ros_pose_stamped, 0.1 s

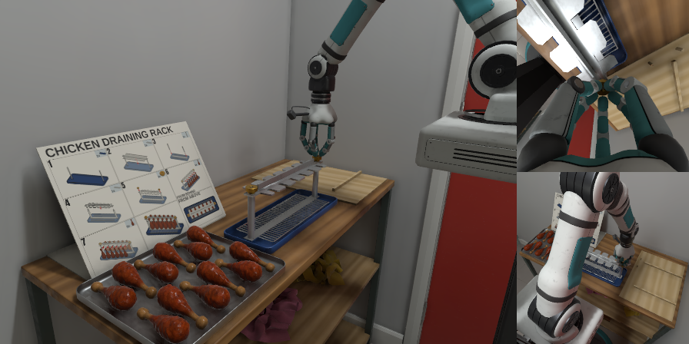R 513 -40 952, 0 0 -100, 11 -99 0, 17, tips 0 -16 147, 16 -5 147, 10 14 146, -9 13 147, -16 -5 147. Base. Camera -10 964 1234, 57 -76 -30, -80 -60 2
pose: {position: {x: 0.5135, y: -0.0396, z: 0.9516}, orientation: {x: 0.998, y: 0.055, z: -0.001, w: 0.001}}
gripper: {position: 0.0167}
thumb: {thumb_x: 0.0000, thumb_y: -0.0161, thumb_z: 0.1467}
index: {index_x: 0.0160, index_y: -0.0054, index_z: 0.1467}
middle: {middle_x: 0.0095, middle_y: 0.0138, middle_z: 0.1465}
ring: {ring_x: -0.0094, ring_y: 0.0131, ring_z: 0.1468}
little: {little_x: -0.0157, little_y: -0.0050, little_z: 0.1466}
base: {forward: 0.0000, left: 0.0000, turn_left: 0.000}

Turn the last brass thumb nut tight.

pose: {position: {x: 0.5139, y: -0.0398, z: 0.9519}, orientation: {x: 0.960, y: 0.278, z: -0.001, w: 0.002}}
gripper: {position: 0.0168}
thumb: {thumb_x: 0.0000, thumb_y: -0.0166, thumb_z: 0.1470}
index: {index_x: 0.0159, index_y: -0.0052, index_z: 0.1467}
middle: {middle_x: 0.0103, middle_y: 0.0144, middle_z: 0.1466}
ring: {ring_x: -0.0100, ring_y: 0.0129, ring_z: 0.1469}
little: {little_x: -0.0159, little_y: -0.0057, little_z: 0.1466}
base: {forward: -0.0001, left: 0.0000, turn_left: 0.000}
